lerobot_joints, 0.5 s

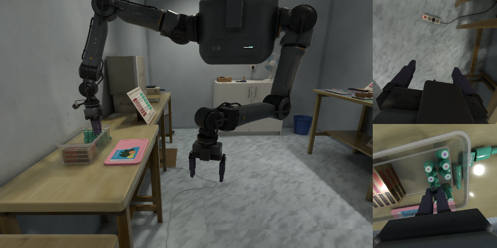R joints -50 122 -31 97 -5 17 8, 252 -618 79, -3 6 -100, -95 -33 1, 14. L joints 8 -6 -38 86 -4 -96 42, 390 -38 14, 0 0 -100, 0 -100 0, 94. Torso joints 441. Base. Camera 1043 107 408, -91 -30 -29, -31 95 -1
{"right_j1.pos": -49.8, "right_j2.pos": 122.4, "right_j3.pos": -30.5, "right_j4.pos": 97.2, "right_j5.pos": -4.6, "right_j6.pos": 16.7, "right_j7.pos": 7.5, "right_grip.pos": 15, "left_j1.pos": 7.5, "left_j2.pos": -6.4, "left_j3.pos": -37.5, "left_j4.pos": 86.3, "left_j5.pos": -4.1, "left_j6.pos": -96.1, "left_j7.pos": 42.0, "left_grip.pos": 100, "t1.pos": 440.7, "forward.pos": 0.0, "left.pos": 0.0, "turn_left.pos": 0.0}

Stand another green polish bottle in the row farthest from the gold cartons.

{"right_j1.pos": -46.4, "right_j2.pos": 123.7, "right_j3.pos": -33.4, "right_j4.pos": 98.9, "right_j5.pos": -4.5, "right_j6.pos": 17.2, "right_j7.pos": 7.6, "right_grip.pos": 27, "left_j1.pos": 7.5, "left_j2.pos": -6.4, "left_j3.pos": -37.5, "left_j4.pos": 86.3, "left_j5.pos": -4.1, "left_j6.pos": -96.1, "left_j7.pos": 42.0, "left_grip.pos": 100, "t1.pos": 440.7, "forward.pos": 0.0, "left.pos": -0.1, "turn_left.pos": 0.0}
